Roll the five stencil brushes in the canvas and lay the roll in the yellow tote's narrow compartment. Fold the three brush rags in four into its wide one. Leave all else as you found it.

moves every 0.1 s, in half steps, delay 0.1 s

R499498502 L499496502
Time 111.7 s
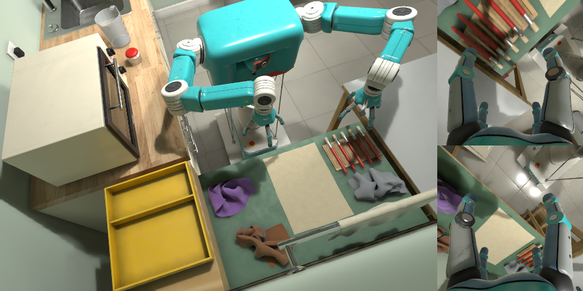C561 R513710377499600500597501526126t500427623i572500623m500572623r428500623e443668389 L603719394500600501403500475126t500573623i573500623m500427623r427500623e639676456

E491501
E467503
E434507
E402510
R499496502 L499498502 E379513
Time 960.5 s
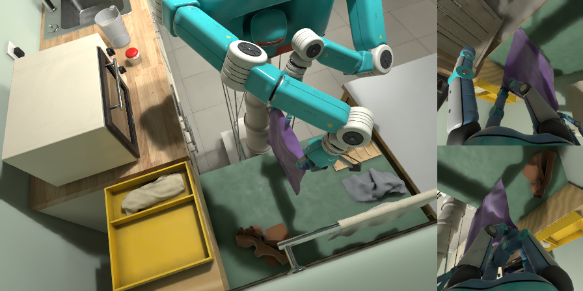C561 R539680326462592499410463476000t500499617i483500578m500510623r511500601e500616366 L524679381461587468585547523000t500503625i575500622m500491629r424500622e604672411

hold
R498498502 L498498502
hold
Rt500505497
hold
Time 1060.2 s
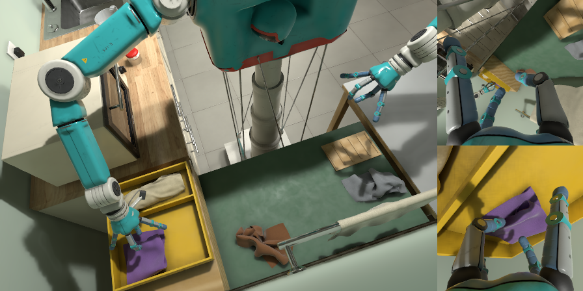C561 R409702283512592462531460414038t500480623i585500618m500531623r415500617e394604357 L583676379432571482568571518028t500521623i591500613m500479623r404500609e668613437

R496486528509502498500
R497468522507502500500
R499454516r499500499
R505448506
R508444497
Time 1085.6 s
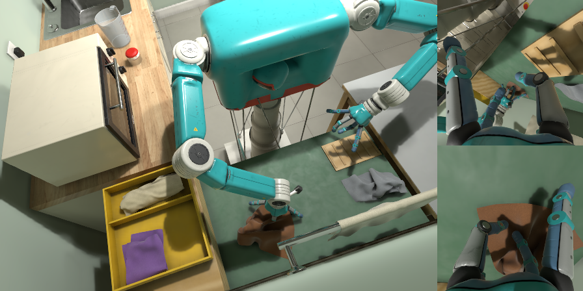C561 R519751311501600499471499404014t500486623i590500614m500514623r405500610e461655325 L583726379432571481569571518028t500521623i591500613m500479623r404500609e667667440

R500504500
hold
R498500501
hold
E502501
Rt500499501 E518511
E548528
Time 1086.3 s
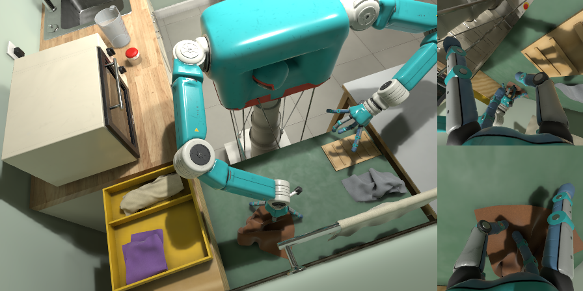C561 R520752310501600499472499404014t500487623i590500614m500514623r405500610e462656325 L583726379432571481569571518028t500521623i591500613m500479623r404500609e667667440

E581547
E605561
E612565
E600557
E570540
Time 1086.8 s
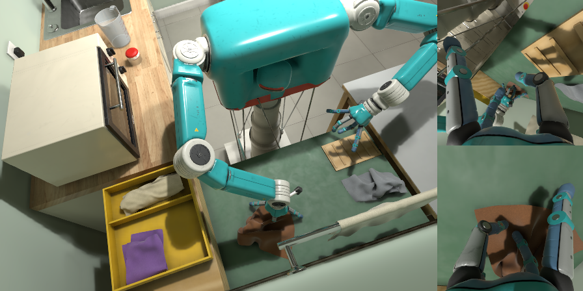C561 R520751310501600499472499404014t500487623i590500614m500514623r405500610e462656325 L583726379432571481569571518028t500521623i591500613m500479623r404500609e667668440

hold
hold
hold
hold
Rt500498500
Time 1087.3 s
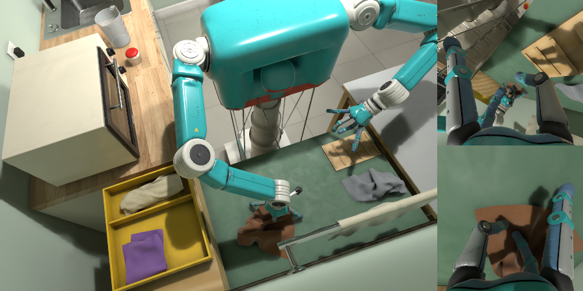C561 R519751310501600499472499404014t500486623i590500614m500514623r405500610e461656325 L583726379432571481568571518028t500521623i591500613m500479623r404500609e667668440

hold
Rt500498501
R498500512500496500500
R496500526500490500500t500502499i506500495m500496498r499500499
R496500536500484502500t500505498i503500497m500491496r502500501
R496500542500482502500i500500499r504500504
R495498546500480500500i497500502m500495498r505500504
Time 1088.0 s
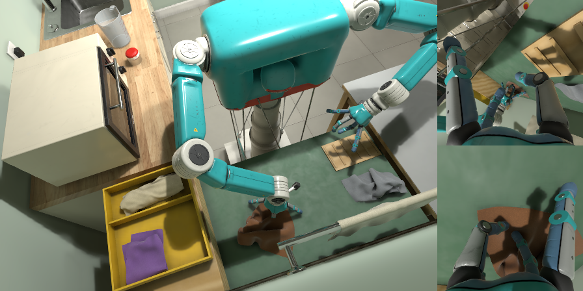C561 R519752317500600499482499402004t500491621i591500613m500508620r408500612e461655325 L583726379432571482568571518028t500521623i591500613m500479623r404500609e667668440

R493496548500478500500i497500502r504500503e498488498
R491496552500476500500t500499501i501500500m500501501r502500501e500488498
R491496554500474500500t500498501i503500497m500502502e500490498
R487498558502474502500t500498501i505500496m500503502
R485498562502472502500t500498501
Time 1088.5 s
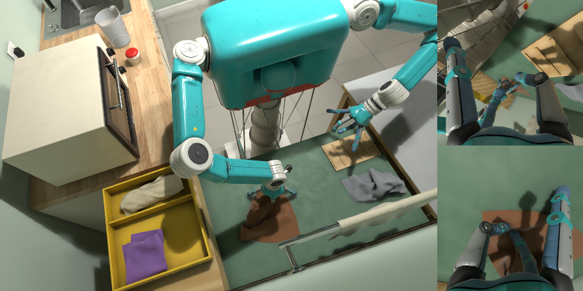C561 R517752330501600499503499400004t500491621i587500616m500508621r412500615e460653324 L583726379432571482568571518028t500521623i591500613m500479623r404500609e667668440

R485498562500470500500m500502501r498500499
R483498562500468500500i502500499r497500498
R483498562500468500500i502500498r497500498
R483500560500468500500i502500498m500501501r498500498e508498500
R485500556502470500500i502500498r498500498
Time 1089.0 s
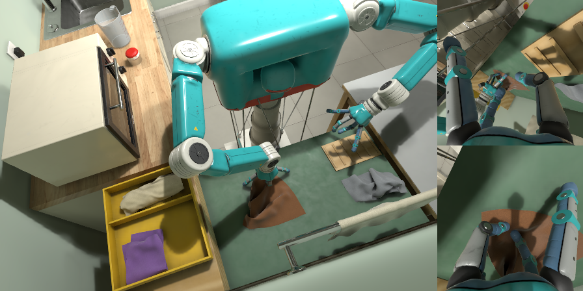C561 R513752347501600499532499405007t500490622i592500612m500510622r409500613e461652324 L583726379432571482569571518028t500521623i591500613m500479623r404500609e667668440

R485498552502472502500t500498501i504500497m500501501r498500498
R485500546500474500500
R486500542500476500500r498500499
R486500540500480500500
R488500536500480500500i502500498r499500499
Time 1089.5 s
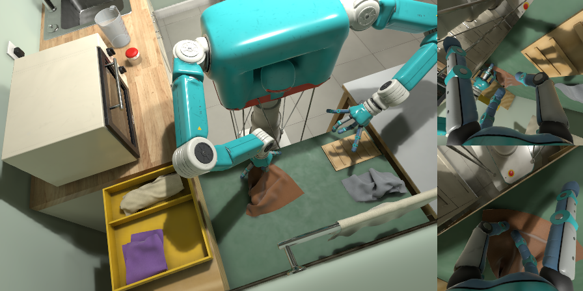C561 R508751361501600500556499417009t500489622i594500611m500511623r406500610e463654325 L583726379432571482568571518028t500521623i591500613m500479623r404500609e667668440

R490500526500486500500
R496500514
hold
hold
R500500500
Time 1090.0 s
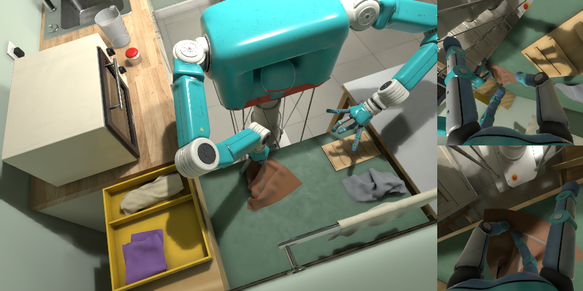C561 R507751364501600500562499421009t500489622i593500612m500511623r405500610e464655325 L583726379432571481569571518028t500521623i591500613m500479623r404500609e667668440

hold
R496500502500496502500
R492500504500490502500e508494500
R490500504500486500500e504494500
R488500506500486500500e500494498
R486500506500486500500
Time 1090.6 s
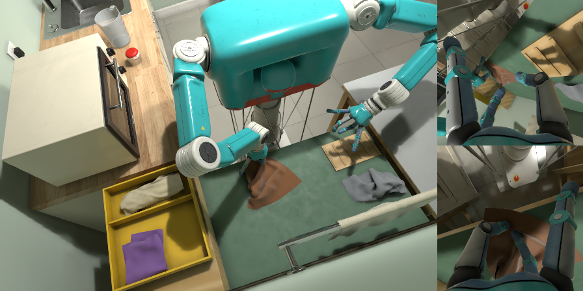C561 R505751365500600500569499428009t500489622i593500612m500511623r405500610e465653325 L583726379432571481569571518028t500521623i591500613m500479623r404500609e667668440

R488500506500486500500
R490500504500490500500
hold
hold
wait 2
R500492498
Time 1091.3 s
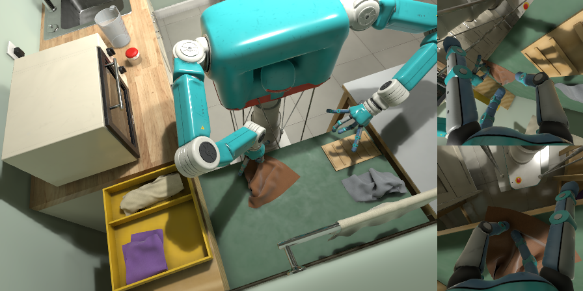C561 R504751366501600500574499433009t500489622i593500612m500511623r405500610e465653325 L583726379432571481569571518028t500521623i591500613m500479623r404500609e667668440

R500486498
R500480498
R500478500t500498500i503500497m500503500r498500499
R500478500
R500478498496504498500i502500498m500502500
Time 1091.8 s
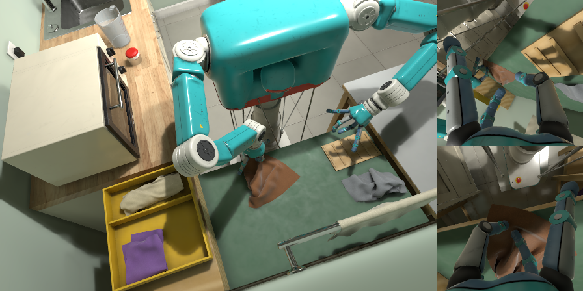C561 R503746366501600499574499432013t500487623i592500612m500513623r404500608e464649324 L583726379432571481569571518028t500521623i591500613m500479623r404500609e667668440

R500476498488514494500
R500476498484524490500i504500496
R498476496480528488500
R496476492478530488500e488518502
R496478490478528488500e492518502
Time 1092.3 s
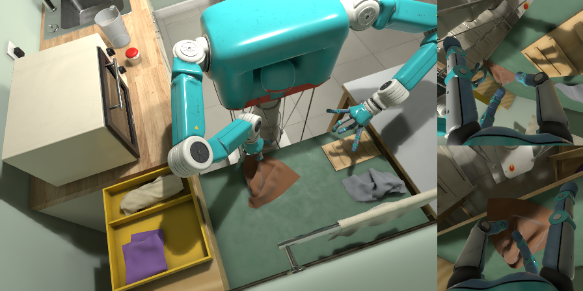C561 R503740363509598481555479419014t500486623i592500612m500513623r404500608e460651324 L583725379432571481569571518028t500521623i591500613m500479623r404500609e667667440

R498480488480526488500e492520502
R498482486480526488500e496520502
R496484486482524488500
R496486488484522490500
R498486488484520492500
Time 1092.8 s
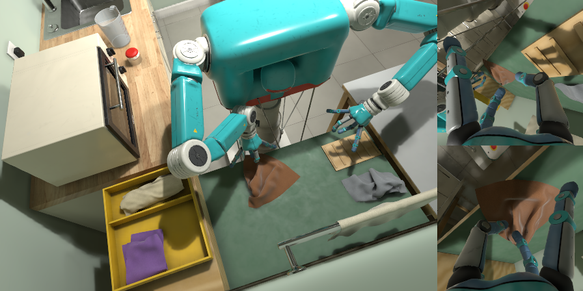C561 R503736359512592464534462414014t500486623i592500612m500513623r404500608e458657325 L583726379432571481569571518028t500521623i591500613m500479623r404500609e667667440

R498488488486516492500
R498490488488514494500
R496494492492510496500
hold
hold
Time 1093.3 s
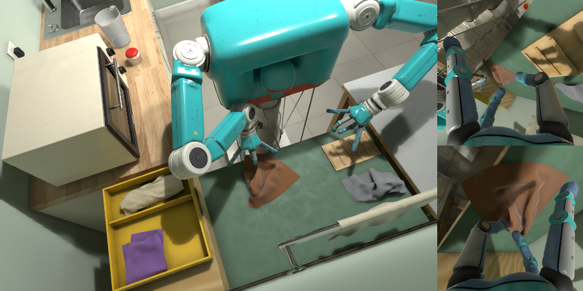C561 R502734357512588454522453415014t500486623i592500612m500513623r404500608e458660326 L583726379432571481569571518028t500521623i591500613m500479623r404500609e667667440

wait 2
B499500500
B491500500
R500498502 B476500500
B463500500
B456500501
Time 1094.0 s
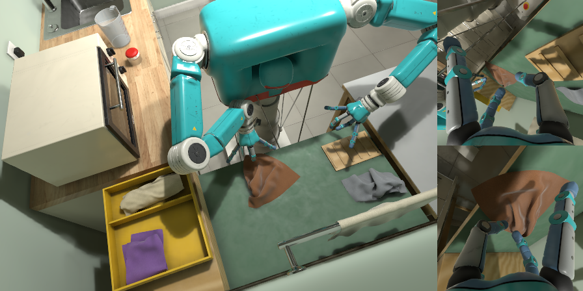C561 R500735366512588455522453415014t500486623i592500612m500513623r404500608e455660335 L580726388432571482569571518028t500521623i591500613m500479623r404500609e665667449

B456500501
B463500501
B477500501
hold
hold
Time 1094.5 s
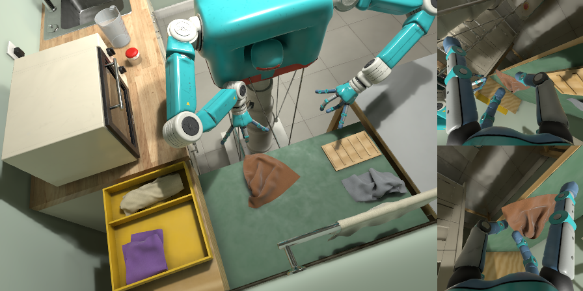C561 R496734382512588454522453415014t500486623i592500612m500513623r404500608e451660350 L576725404432571481569571518028t500521623i591500613m500479623r404500609e661667464

hold
hold
hold
hold
hold
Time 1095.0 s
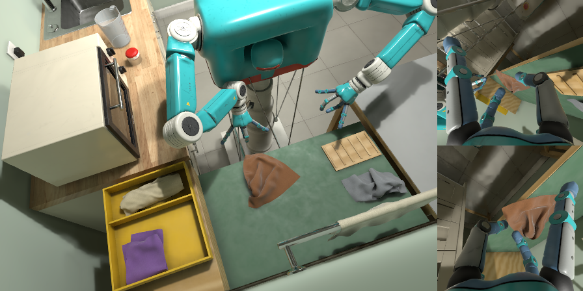C561 R496735381512588455522453415014t500486623i592500612m500513623r404500608e451660350 L576726404432571482569571518028t500521623i591500613m500479623r404500609e661667464

hold
hold
R502506500496504500500t500492500m500508500 L488492482500504492500t500494500i505500496m500505500
R504516496492506498500t500483500m500517500 L478488460502506484500
R504520494490508498500t500482500m500518500 L475488450502506480500t500494500m500505500
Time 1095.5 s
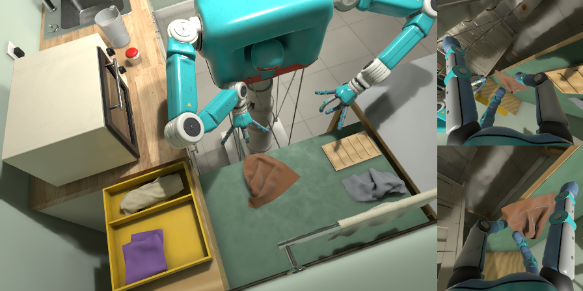C561 R496736381512587452520450416026t500480623i592500612m500519623r404500608e453663351 L574725399436575484573566517022t500517624i594500611m500481623r404500609e660670458

R504518498490510500500m500514500 L473486452502506480500t500498500
R504518498490510498500 L471486452502508478500t500495498i500500499m500507497r501500501
R504518496488510498500 L469488450502508476500t500499500i501500499m500503500r499500500
R502520496488510498500 L467490448502510476500t500496498i500500499m500505498r501500501
R502520498488510498500 L465490448504510476500t500493497i499500501m500509496r504500503
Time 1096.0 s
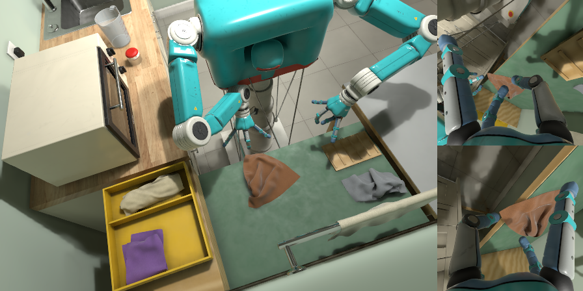C561 R497743379508580441510441420052t500467623i592500612m500532623r404500608e456672354 L566722384454588491588547511011t500512622i594500611m500488622r404500609e651675433

R504518498488508498500e518526512 L463492448502508476500t500501500i503500497m500499501r500500499
R502516496492506500500e516518510 L461496450502508478500i503500497
R502516496494504500500e508514508 L459500449502508480500r494500495
R500518498496504500500e504514508 L457500447502506482500i503500497
R500518498 L455502445500506484500i502500498r497500497
